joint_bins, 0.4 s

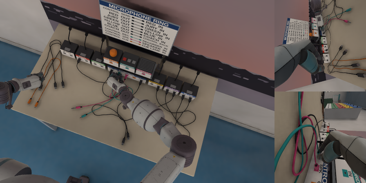R joints 78 29 -103 85 -28 -18 41, 796 53 43, 84 6 -55, 0 99 10, 0, tips 20 47 153, 24 72 156, 9 56 78. L joints 21 97 -40 127 7 -19 21, 555 457 211, 62 36 -70, -51 86 -1, 12, tips 21 -35 154, 23 -81 155, 8 -54 93. Torso joints 546. Base. Camera 218 -181 1477, 34 5 -94, 34 -94 7

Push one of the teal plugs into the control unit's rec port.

130 128 127 129 129 127 128 0 128 128 128 128 128 127 128 128 128 104 134 149 129 110 129 150 25 128 128 128 128 128 128 128 128 128 127 128 128 128
